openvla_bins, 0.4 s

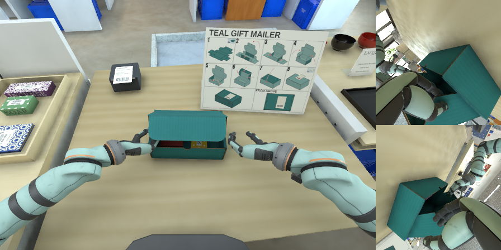R 154 31 502, -12 -51 85, -98 18 -3, 29, tips 13 18 105, 18 60 105, 4 60 105. L -112 16 536, 21 -67 71, -93 -35 -6, 0, tips 14 -35 103, 18 -45 105, 4 -44 103. Base. Head 0 45. Camera 547, 0 -61 -80

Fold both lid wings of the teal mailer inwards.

137 110 123 81 119 159 121 128 125 128 128 131 128 128 130 128 128 128 128 128 128 128 0 128 128 128 128 128 128 128 128 128 128 128 128 128 128
